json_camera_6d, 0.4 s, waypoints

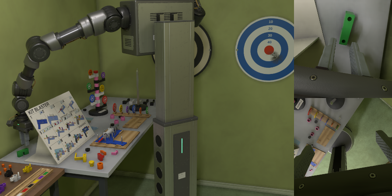R -17 -538 2363, 3 97 25, 87 -15 47, 110. L -634 232 1759, 3 97 25, -81 -12 58, 25. Base. Camera 716, -3 -97 -25
{"right": {"position": [-0.017, -0.538, 2.363], "rotation": [-0.496, -0.205, 0.844, 0.868, -0.147, 0.475], "gripper": 0.110}, "left": {"position": [-0.634, 0.232, 1.759], "rotation": [-0.588, 0.215, -0.780, -0.808, -0.124, 0.575], "gripper": 0.025}, "base": [0.000, 0.000, 0.000]}

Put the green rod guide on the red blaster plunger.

{"right": {"position": [-0.017, -0.538, 2.363], "rotation": [-0.496, -0.205, 0.844, 0.868, -0.147, 0.475], "gripper": 0.110}, "left": {"position": [-0.634, 0.267, 1.771], "rotation": [-0.595, 0.219, -0.773, -0.803, -0.133, 0.580], "gripper": 0.025}, "base": [0.000, 0.000, 0.000]}
